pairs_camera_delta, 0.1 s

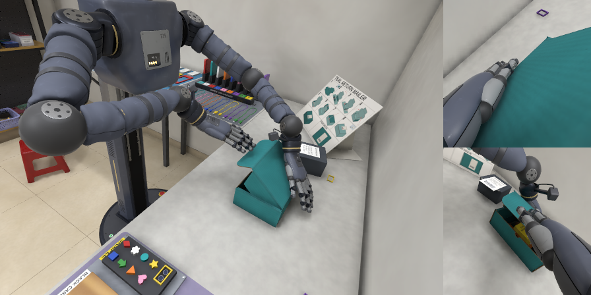R -1 -2 767, 8 73 68, 99 1 -12, 29, tips 55 104 75, 27 143 97, 4 153 102, -18 145 98, -40 123 85. L 202 148 784, -39 79 47, -55 -61 57, 30, tips 56 -103 74, 27 -143 97, 5 -154 102, -17 -144 97, -40 -123 85. Base. Camera 1414, 12 -82 -56

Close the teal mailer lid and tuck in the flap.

R: position x=+0 y=+0 z=-1 rotation rx=+0.1 ry=+0.0 rz=-0.1 grip=+1 thumb thumb_x=-1 thumb_y=+0 thumb_z=+0 middle middle_x=+0 middle_y=+0 middle_z=+0 ring ring_x=+0 ring_y=-1 ring_z=+1 little little_x=+0 little_y=-1 little_z=+1 | L: position x=-1 y=+2 z=+4 rotation rx=+0.3 ry=+0.0 rz=+0.1 grip=-1 thumb thumb_x=-3 thumb_y=-1 thumb_z=+0 index index_x=+0 index_y=+1 index_z=+1 ring ring_x=+0 ring_y=+0 ring_z=+0 little little_x=+0 little_y=+0 little_z=+0 | base forward=+0 left=+0 turn_left=+0.0
